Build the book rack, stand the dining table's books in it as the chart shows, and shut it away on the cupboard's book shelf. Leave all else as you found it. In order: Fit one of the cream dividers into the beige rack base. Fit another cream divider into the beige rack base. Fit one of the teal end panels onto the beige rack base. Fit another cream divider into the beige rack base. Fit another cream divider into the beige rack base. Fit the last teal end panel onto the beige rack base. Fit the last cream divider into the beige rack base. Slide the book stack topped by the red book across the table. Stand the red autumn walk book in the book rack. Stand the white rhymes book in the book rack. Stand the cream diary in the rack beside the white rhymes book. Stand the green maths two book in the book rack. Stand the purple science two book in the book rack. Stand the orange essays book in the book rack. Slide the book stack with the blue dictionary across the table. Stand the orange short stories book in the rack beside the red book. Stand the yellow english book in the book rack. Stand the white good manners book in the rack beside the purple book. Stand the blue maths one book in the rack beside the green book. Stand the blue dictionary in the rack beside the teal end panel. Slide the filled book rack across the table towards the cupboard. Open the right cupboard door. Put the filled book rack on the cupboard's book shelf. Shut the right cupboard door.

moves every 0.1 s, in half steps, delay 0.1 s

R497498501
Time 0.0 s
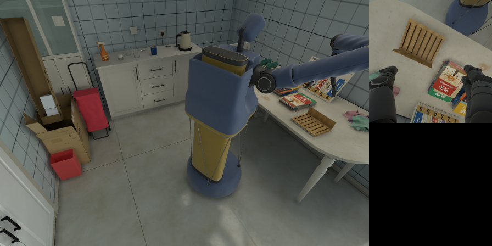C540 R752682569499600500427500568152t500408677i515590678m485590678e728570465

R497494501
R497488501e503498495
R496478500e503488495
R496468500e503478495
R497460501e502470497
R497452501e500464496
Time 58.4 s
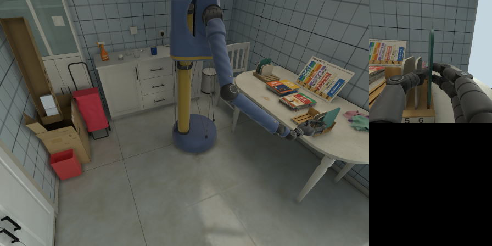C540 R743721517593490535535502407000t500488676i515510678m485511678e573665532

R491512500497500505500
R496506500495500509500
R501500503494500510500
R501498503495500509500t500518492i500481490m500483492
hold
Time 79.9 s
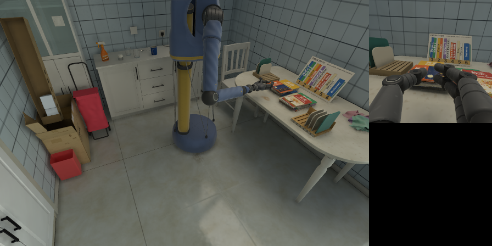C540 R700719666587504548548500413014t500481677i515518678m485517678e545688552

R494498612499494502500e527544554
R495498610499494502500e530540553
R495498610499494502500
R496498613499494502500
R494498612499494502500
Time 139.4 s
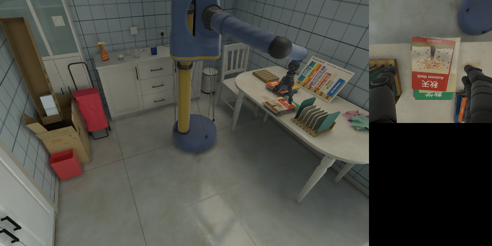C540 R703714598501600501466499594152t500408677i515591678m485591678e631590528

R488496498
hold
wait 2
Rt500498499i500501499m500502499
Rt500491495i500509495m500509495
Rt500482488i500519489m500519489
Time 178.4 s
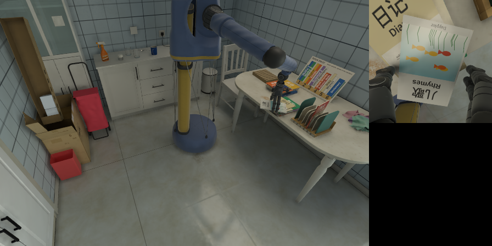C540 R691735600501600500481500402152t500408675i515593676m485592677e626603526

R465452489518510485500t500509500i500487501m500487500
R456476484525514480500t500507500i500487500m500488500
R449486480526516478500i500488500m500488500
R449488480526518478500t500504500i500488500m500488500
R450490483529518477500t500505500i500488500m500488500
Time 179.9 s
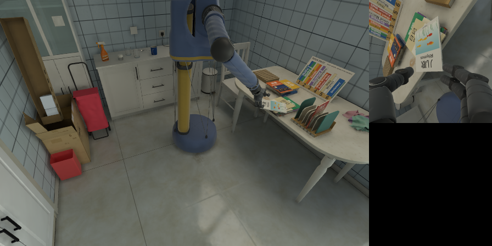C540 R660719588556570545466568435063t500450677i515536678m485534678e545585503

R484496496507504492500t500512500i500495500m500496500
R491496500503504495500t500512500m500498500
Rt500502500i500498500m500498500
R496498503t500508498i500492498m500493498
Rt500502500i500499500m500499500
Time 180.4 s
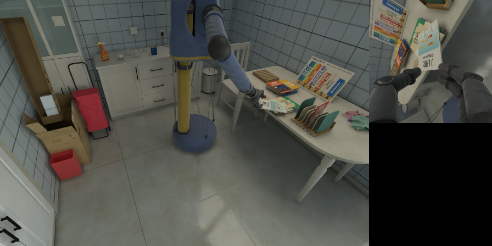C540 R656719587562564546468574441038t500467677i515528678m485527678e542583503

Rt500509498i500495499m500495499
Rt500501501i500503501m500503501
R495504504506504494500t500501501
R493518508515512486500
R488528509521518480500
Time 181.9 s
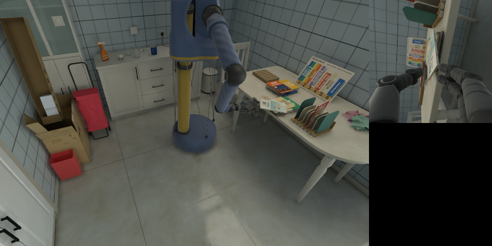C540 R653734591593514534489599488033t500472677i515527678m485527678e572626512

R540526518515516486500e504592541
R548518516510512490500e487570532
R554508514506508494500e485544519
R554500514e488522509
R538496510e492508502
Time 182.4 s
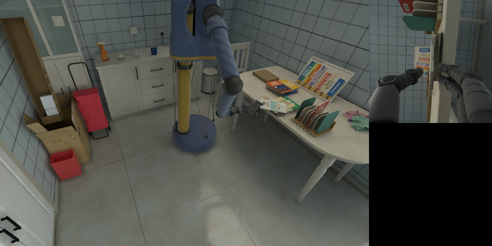C540 R664740594597500524500600500033t500472677i515527678m485527678e574647521

R518496505
hold
Rt500502500i500498500m500499500
Rt500506500i500495500m500495500
hold
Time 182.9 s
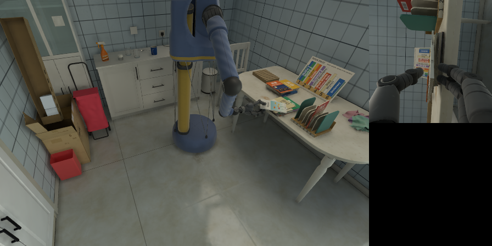C540 R669740595597500523500600500032t500472677i515527678m485527678e573648521

Rt500506500i500495500m500495500
Rt500506500i500495500m500495500
Rt500506500i500495500m500495500
Rt500506500i500495500m500495500
Rt500506500i500495500m500495500
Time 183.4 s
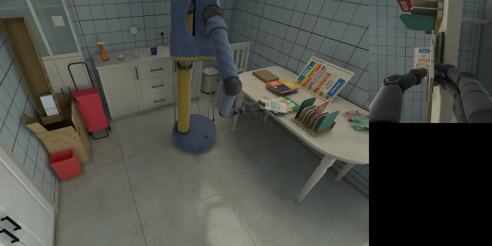C540 R669740595597500523500600500015t500482677i515519678m485519678e573648521

Rt500506500i500495500m500495500
Rt500506500i500495500m500495500
Rt500502499i500499499m500499499
Rt500509495i500492497m500493497
Rt500517491i500486494m500487494
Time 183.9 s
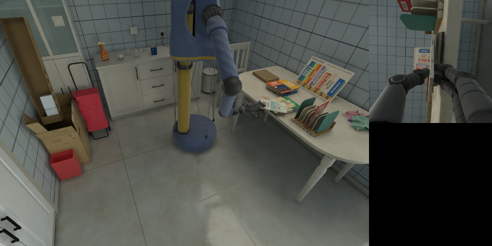C540 R669740595597500523500600500004t500488677i515515679m485515679e573648521

Rt500521489i500483493m500483493
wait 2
R502470501506500515500e474454474
R505444498511500529500e461406451
R507428495512500536500
R513430498512498536500
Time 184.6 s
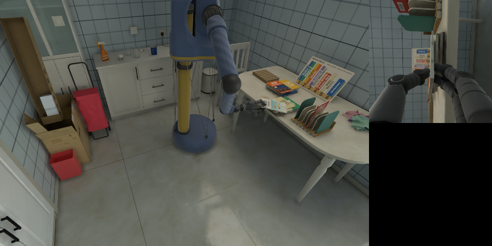C540 R670735595597509523490599504001t500490676i515513678m485513678e569639516

R518430496513498537500
R522432494513498537500
R523434492513498537500
R526436490513498537500
R532436488513498537500
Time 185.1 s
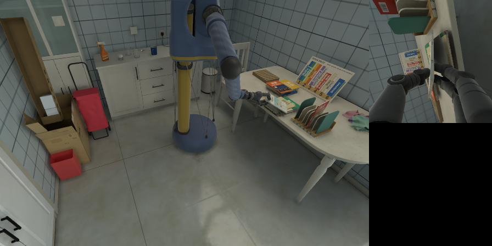C540 R675719594589537526458590515001t500490676i515513678m485513678e561609506

R536438488513498537500
R540444486513500537500
R543446485512500539500
R546450484512498539500
R549452482512498539500
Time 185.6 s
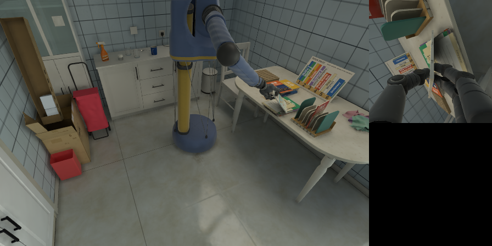C540 R684707591573561532432569524001t500490676i515513678m485513678e555590503

R552458481513500537500
R555460480513500537500
R556464481512500539500
R557464480512500539500
R558466482513500537500
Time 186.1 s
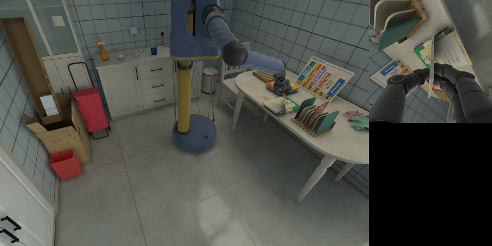C540 R697698586549578540413539530001t500490676i515513678m485513678e565592504

R554464482514502536500e590522516
R519470479514510528500e542502507
R476476473513522519500
R440484468513530510500
R423486466515534506500
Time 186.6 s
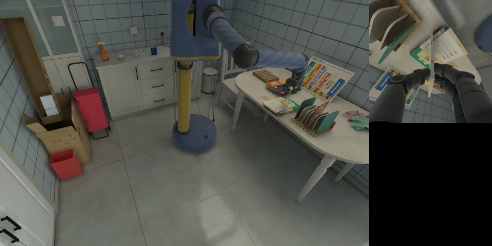C540 R704691580530583547409510540001t500490676i515513678m485513678e576594506

R423492461516534504500
R429498455514536503500
R435506445512536502500
R436510430512536500500
R442516415510534499500
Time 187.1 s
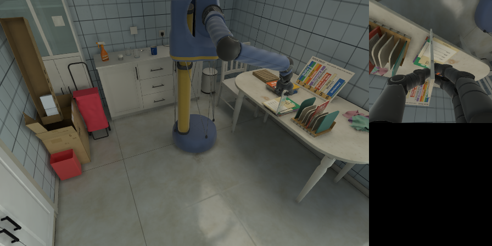C540 R687690570540579546424501564001t500490676i515513678m485513678e551583503

R450522405509534496500
R469520400507530495500e455474507
R487516396506526497500e470490504
R514508398504518497500
R532504399502512497500
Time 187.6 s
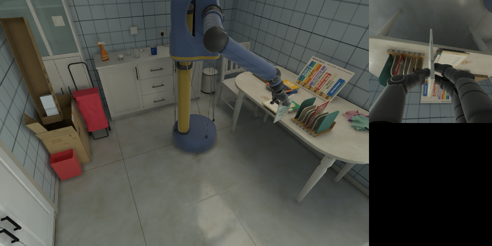C540 R677696543554575538447495585001t500490676i515513678m485514678e535573504

R543496403502510497500
R542496405502510497500
R536494417502508497500
R530494430499506497500
R523494451499506497500t500519490i500483492m500483492
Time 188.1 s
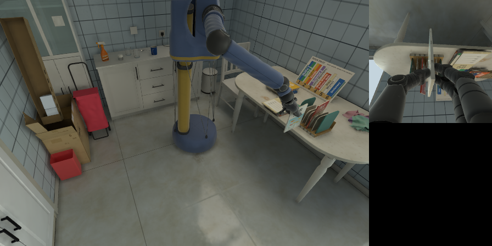C540 R687697517559573535455493589001t500490676i515513678m485514678e540577503

R514496467
R505496482
R501496494
hold
R499496502
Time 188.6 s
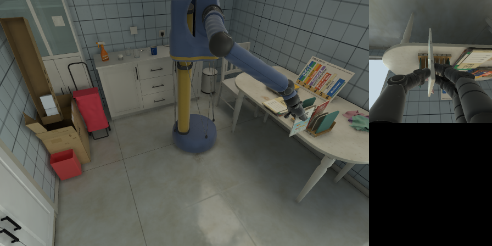C540 R691697508560573534457494590001t500490676i515513677m485514678e543578503

hold
hold
R504510500507500483500
R512522500511496472500
R526520503508494477500
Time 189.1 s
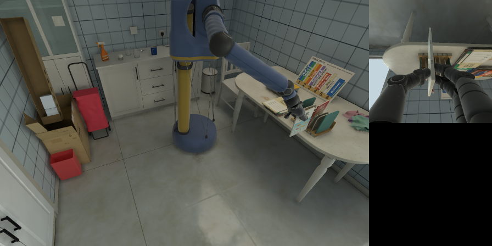C540 R692698508563570535457494590001t500490676i515513677m485514678e544579503

R542508510504496489500
R550500517502496497500
R553496521501496498500
R557488521495496504500
R562486524494496510500
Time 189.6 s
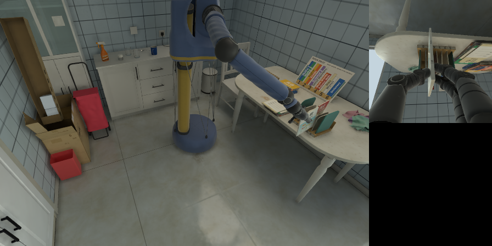C540 R701701510567562541453494588001t500490676i515513677m485513678e552586503

R568484527491494516500
R570486526489494519500
R572480527488494521500
R568480527488494521500e605524513
R557484525490494517500
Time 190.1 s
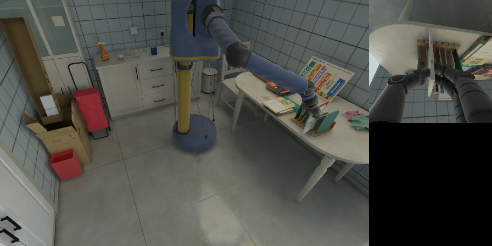C540 R719700516558572539449494586001t500490676i515513677m485513678e570593504

R546488521492496514500
R531496518494498510500
R521498512496498507500
R513498510
hold
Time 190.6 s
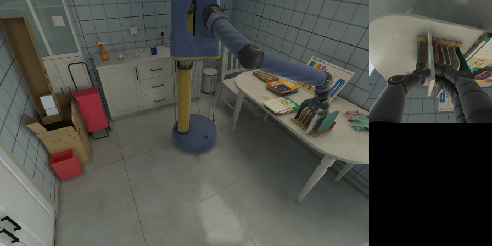C540 R732698521546581536446493584001t500490676i515513677m485514678e586596508

hold
R500500504
hold
hold
Rt500514493i500488495m500486494
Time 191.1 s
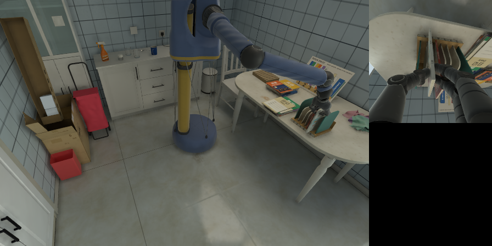C540 R732698522545582536446493584001t500490676i515513677m485514678e588596508

R500500504500500500500t500505498i500496498m500495498
Rt500499500i500501500m500501500
Rt500498500i500502500m500502500
Rt500497500i500503500m500503500
Rt500496500i500504500m500504500
Rt500490500i500508500m500507500
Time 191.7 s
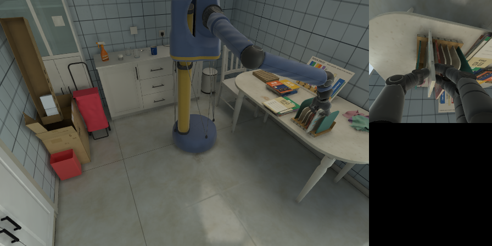C540 R733699522545582536446493584007t500486676i515516677m485517678e588596509

Ri500505500m500505500
hold
hold
R492496498i500500501
R464500475t500499501
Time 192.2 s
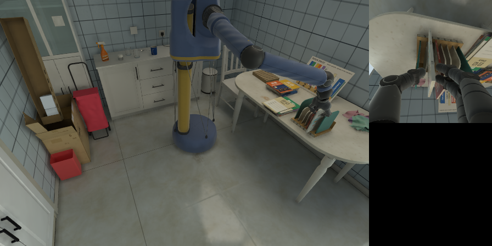C540 R733699522545582536446493584022t500477676i515522677m485522678e588596508

R436508455t500503500i500497500m500496500
R433526455503502490500t500504500i500495500m500495500
R452546475507506479500t500505500i500495500m500495500
R469566490509510473500t500504500i500495500m500495500
R479574500511512467500t500504500i500495500m500495500
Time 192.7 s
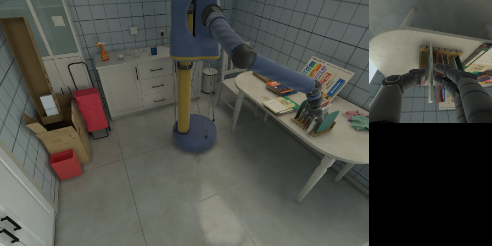C540 R721706513553576537448495585014t500481676i515517678m485517678e575595506

R486576504511512465500t500504500i500495500m500495500
R484574505511514465500t500504500i500495500m500495500
R484566505510512469500t500504500i500495500m500495500
R485554503509510473500t500504500i500495500m500495500
R489538503506508481500t500504500i500496500m500496500
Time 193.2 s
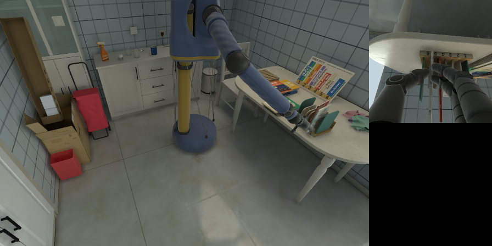C540 R718725513574556537456499590000t500487676i515510678m485510678e569603505

R493526505505506487500t500501500i500499500m500499500
R496512503502504492500t500505498i500495498m500495498e515524506
R496506503501502494500t500512494i500489495m500489495
R501498503t500519490i500484492m500484492
Rt500516492i500487494m500487494
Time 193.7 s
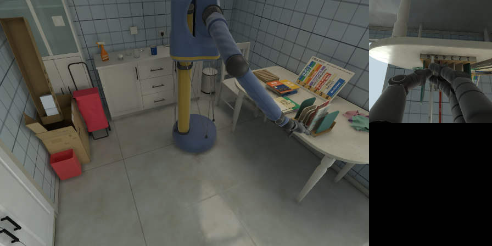C540 R716730513580548536459500591000t500493675i515504677m485504677e570608507

Rt500509496i500493497m500493497
Rt500503499i500498499m500498499
R500500504t500498501i500502501m500502501
R512520511
R523538520
R535532524
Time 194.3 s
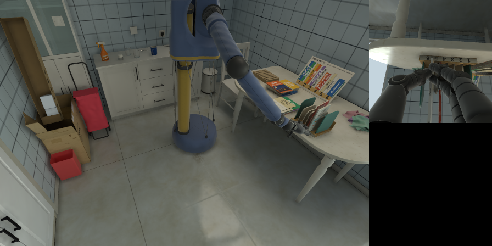C540 R718733515580547536459500591000t500492675i515505678m485505677e571610507

R539510524
R540496523i500499500
R539494524m500499500
R537494523
R536494522
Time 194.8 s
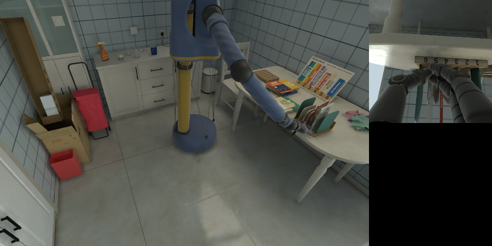C540 R729737520580547536459500591000t500492675i515505678m485505677e578617510

R523498515t500501500
R512496507
hold
hold
hold
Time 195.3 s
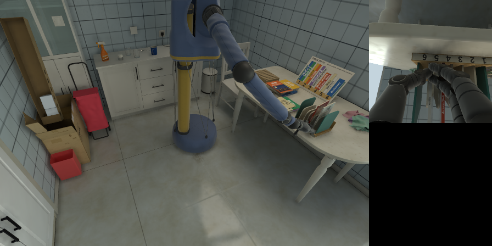C540 R733737523580547536459500591000t500492676i515505678m485505678e582619511

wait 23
R484494496t500499500i500501500m500501500
R466490488t500498500i500502500m500502500
R440474480499500502500t500489501i500512500m500512500
R425460487497500505500t500481501i500523501m500516500
R432456523493498517500t500474500i500521500m500521500
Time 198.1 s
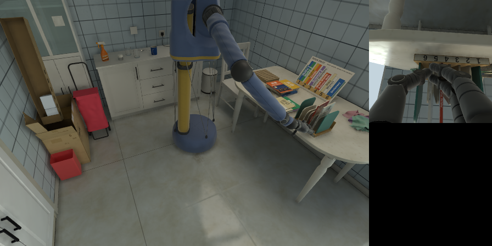C540 R727735520580548536459500591000t500488676i515509678m485509678e577615509

R447460569490498526500t500472500i500522500m500523501
R458464595486498533500t500472500i500526500m500530501
R456466602485498535500t500473500i500531500m500534500
R458466603485496535500t500475500i500533500m500533500
R458468603487496536500t500474499i500527499m500530499
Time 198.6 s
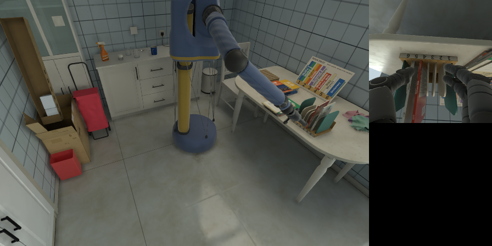C540 R713727533569565531459500591070t500451677i515543679m485542679e566599505

R459468601487498536500t500473499i500529499m500525499
R461468602485498535500t500474497i500528496m500527496e539498504
R463470606485498535500t500476493i500528491m500526491
R467472612486498538500t500482492i500519491m500520491
R476478615486498538500
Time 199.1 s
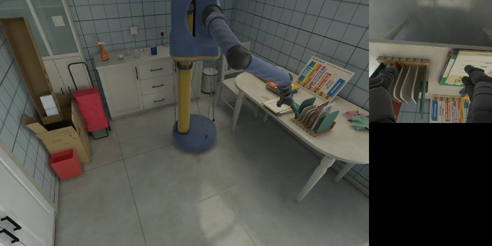C540 R701719560545587520458500591152t500404674i515595675m485594675e571597505

R489488613486498538500t500496497
R502494611484498537500t500496498
R508498608485498535500t500499499e657540559
R511500598487498532500e648526563
R510500584489498528500e635506562
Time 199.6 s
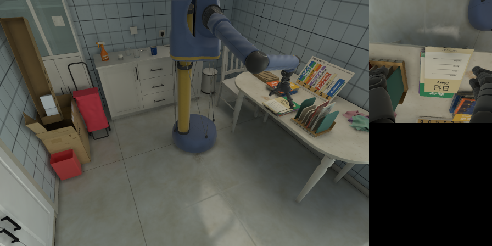C540 R697717588517598509457499590152t500392667i515605669m485605669e601606514

R508500564491500520500e609490555
R506500547492500514500e582478542
R502498529495500509500e553478528
R500498516e531480515
hold
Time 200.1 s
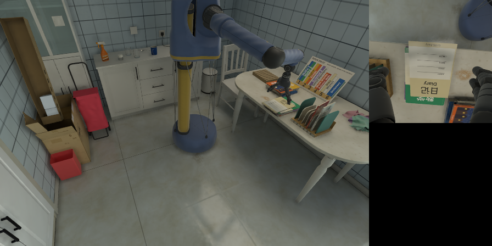C540 R698718602502600502457499590152t500394667i515605669m485605669e626603526

R498498503499500502500
hold
R500496504
R500498504
R516524512e523496515
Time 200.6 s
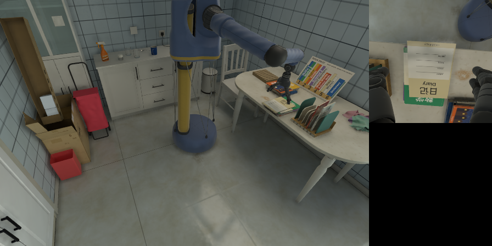C540 R698718603500600501457499590152t500394667i515605669m485605669e628602527

R538558522e548506534
R547574527e551522540
R539574524
R522560515
R506546506499498497500
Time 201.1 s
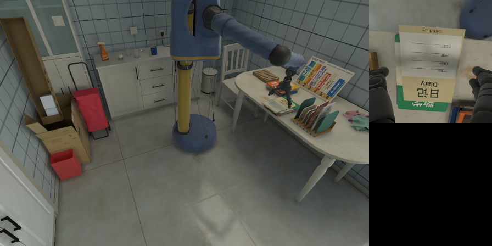C540 R706730607499600501457499590152t500394667i515605669m485605669e638605535

R497526501
hold
hold
Rt500502502i500497502m500498502
Rt500510507i500489507m500489507
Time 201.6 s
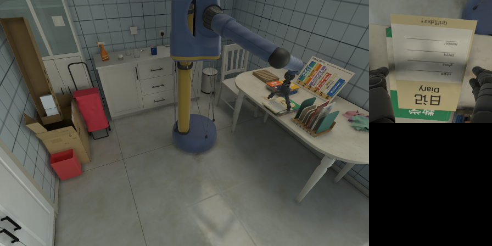C540 R708739608500600500456500590152t500394667i515605669m485605669e639609537

Rt500512508i500488508m500487508
Rt500513507i500489507m500487507
Rt500512504i500488504m500489504
Rt500502501i500499500m500501500
Rt500503501i500499500m500499500
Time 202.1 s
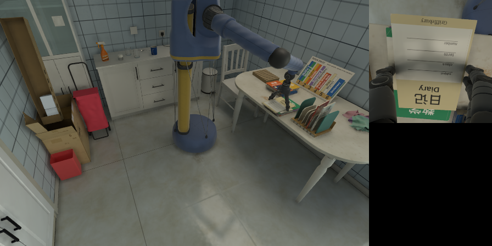C540 R708739608500600500456500590152t500406675i515592677m485592677e639609537

R497498501500494500500
R495496502500484500500t500506503i500495502m500495502
R495496502502472501500t500508504i500493504m500494503
R493496501502464501500m500495503
R493498501500460500500t500509503i500492503m500494502
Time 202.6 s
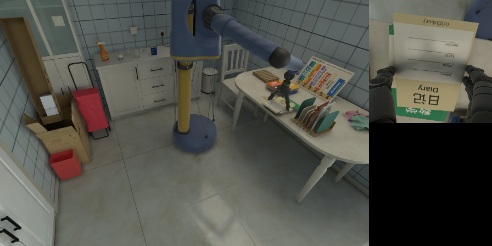C540 R707739608500600500447500585152t500406675i515592677m485591677e639608537

R492498502500460500500
R492498502500460500500
R491500500499460502500e503488499
R491500500499460502500
R491500500502460501500
